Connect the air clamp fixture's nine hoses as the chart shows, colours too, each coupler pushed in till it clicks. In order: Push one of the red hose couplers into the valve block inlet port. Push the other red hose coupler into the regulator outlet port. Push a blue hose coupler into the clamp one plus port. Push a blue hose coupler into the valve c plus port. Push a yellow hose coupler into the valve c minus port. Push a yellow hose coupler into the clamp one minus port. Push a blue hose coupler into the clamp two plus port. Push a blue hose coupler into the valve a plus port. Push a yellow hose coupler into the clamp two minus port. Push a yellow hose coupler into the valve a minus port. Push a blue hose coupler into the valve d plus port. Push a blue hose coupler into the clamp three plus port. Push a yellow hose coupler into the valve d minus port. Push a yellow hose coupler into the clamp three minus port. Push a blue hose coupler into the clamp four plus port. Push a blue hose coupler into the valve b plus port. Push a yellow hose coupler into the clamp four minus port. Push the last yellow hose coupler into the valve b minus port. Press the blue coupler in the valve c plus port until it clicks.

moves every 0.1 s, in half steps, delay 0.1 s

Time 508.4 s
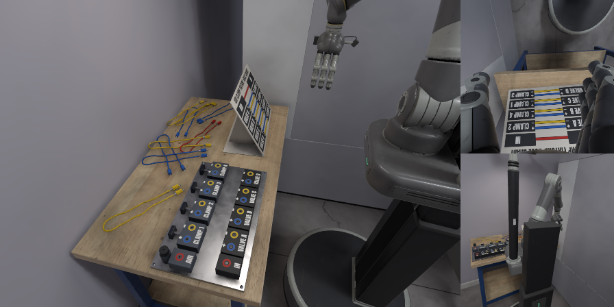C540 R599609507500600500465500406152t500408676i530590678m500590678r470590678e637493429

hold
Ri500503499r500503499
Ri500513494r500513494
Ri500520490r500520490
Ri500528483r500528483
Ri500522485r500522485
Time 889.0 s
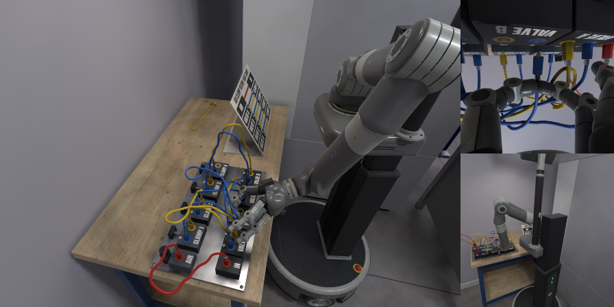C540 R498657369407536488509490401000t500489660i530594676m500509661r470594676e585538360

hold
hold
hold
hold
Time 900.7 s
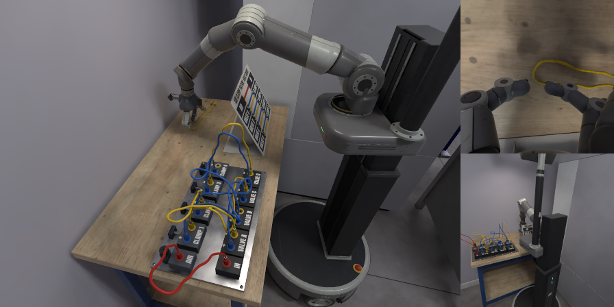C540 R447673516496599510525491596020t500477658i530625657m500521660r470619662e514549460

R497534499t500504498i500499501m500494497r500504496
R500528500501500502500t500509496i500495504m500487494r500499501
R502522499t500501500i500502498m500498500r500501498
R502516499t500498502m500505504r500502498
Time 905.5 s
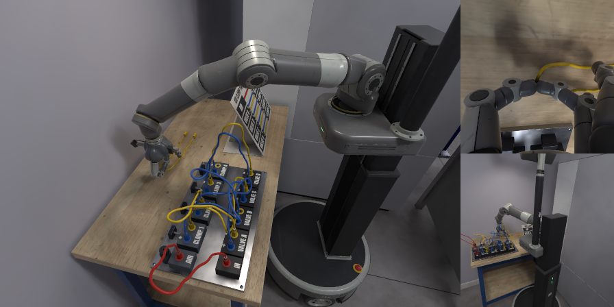C540 R426677434497599513525488596000t500488659i530595677m500508661r470595676e514561414

R487506443
R490508453
R490508459
R491508463
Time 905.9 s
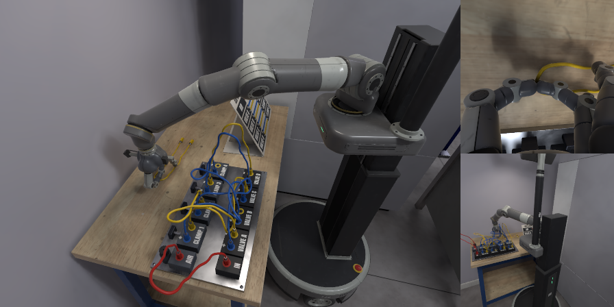C540 R423678422498599513525488596000t500488659i530595677m500508661r470595676e514567410

R493508467
R493508468
R494506477
R495502485
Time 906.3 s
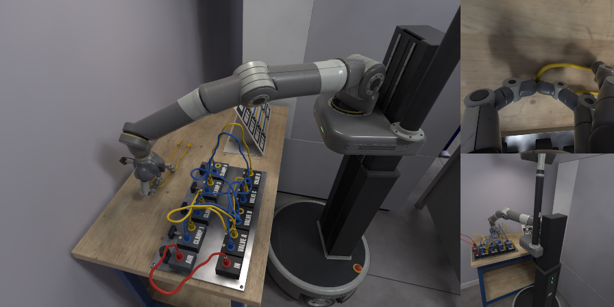C540 R422680414498599513525488596000t500488659i530595677m500508661r470595676e514572408

hold
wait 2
R500500500t500516489i500503498m500475481r500502499
Rt500507494i500514492m500488490r500513493
Rt500497498i500524485m500504497r500525485
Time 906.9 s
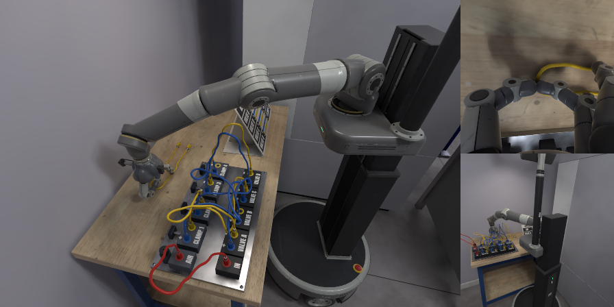C540 R421681413497599513525488596000t500488659i530595676m500508661r470595676e514573408

Rt500493499i500521487m500510499r500521487
Rt500492500i500514490m500510500r500515489
Ri500509493r500509493
Rt500497500i500506495m500502500
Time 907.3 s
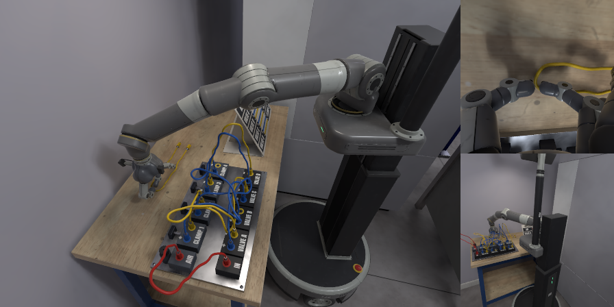C540 R421681413497599513525488596006t500484657i530617663m500513659r470618663e514573408

hold
hold
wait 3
R500492500
R501476502
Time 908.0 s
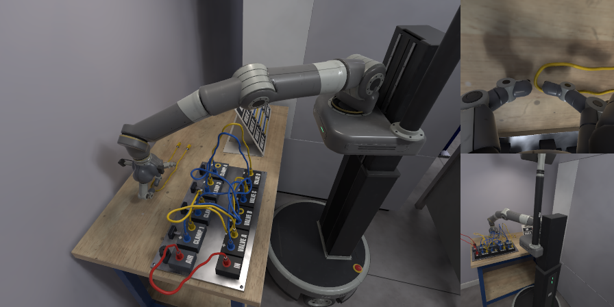C540 R421681413497599513525488596014t500480657i530624657m500518660r470625657e514573408

R499464504
R499458504
R499462504
R501470504
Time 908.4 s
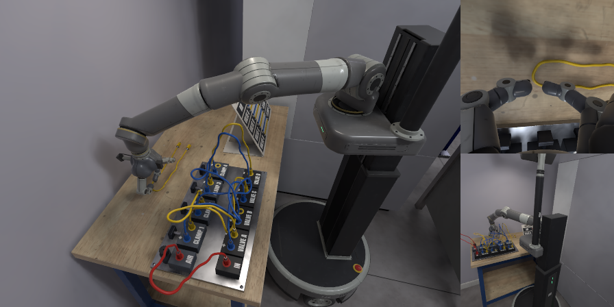C540 R421674414497599513525488596014t500480657i530624657m500518660r470625657e515568408

R501482502
hold
R500500500
hold
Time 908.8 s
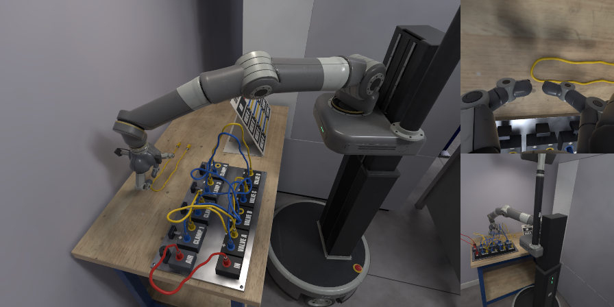C540 R421669414497599513525488596014t500480657i530624657m500518660r470625657e515566408

hold
R503496516499512498500
R505492534499526498500
R507488552497538499500
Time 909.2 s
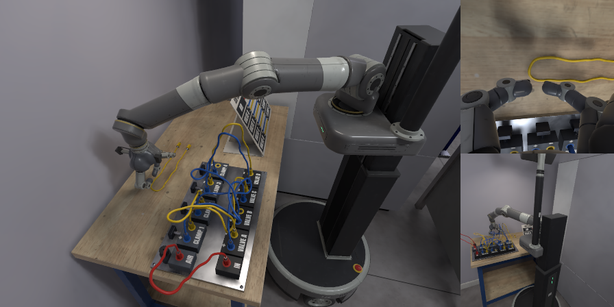C540 R421669417499599513531488594014t500480657i530624657m500518660r470625657e515566408

R511486562497546499500
R511488568498550501500
R513492568497550499500
R512494572499550498500
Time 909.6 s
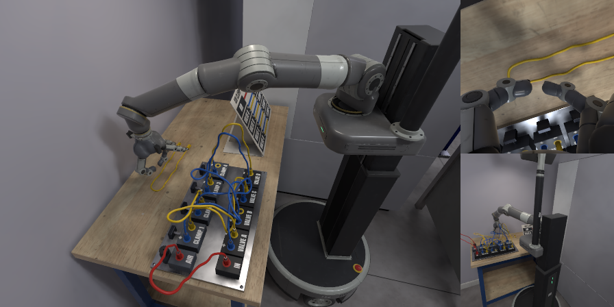C540 R424666430503599511562490577014t500480657i530624657m500518660r470625657e514563413

R512498572499550498500
R512500572498550501500
R512500572498552501500e492504526
R512500572498552501500
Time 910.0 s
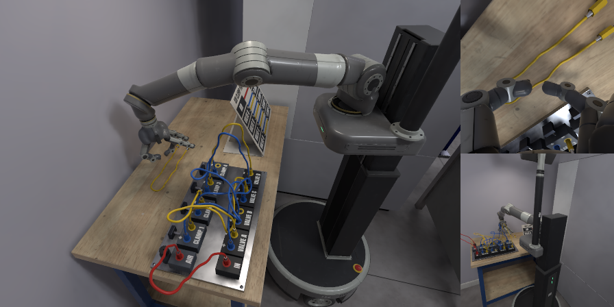C540 R426666444507599508585490552014t500480657i530624657m500518660r470625657e512562419

R513502569498550501500
R511500570498550501500
R512500572498550501500
R513504569498548501500
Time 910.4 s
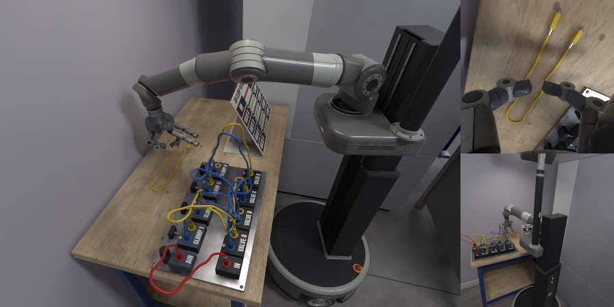C540 R429666462508600502599491509014t500480657i530624657m500518660r470625657e510563426

R512506566499546503500
R509514550499536503500
R507522533499524503500
R504524518500514500500
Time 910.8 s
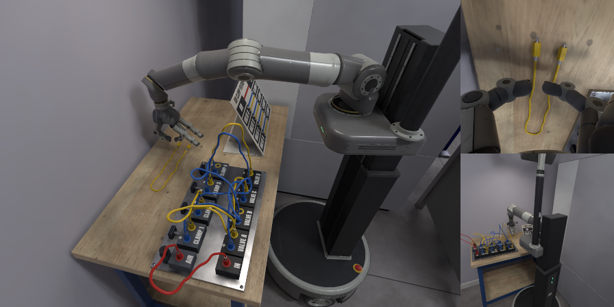C540 R432668474507600498597493478014t500480657i530624657m500518660r470625657e509564433

R502520506
R500510500
R500502500
hold
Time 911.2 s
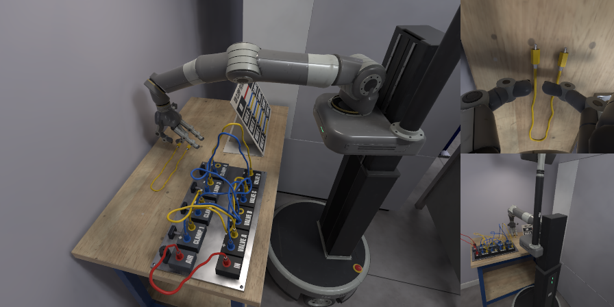C540 R432672476507600498596492474014t500480657i530624657m500518660r470625657e508567434

hold
R501518502501498502500t500501500
R503534501501496502500t500503499i500499501m500496498r500499501
R503538501500496500500t500502500i500501500m500498500r500499500
R501534502t500503499i500498502m500495498r500498501
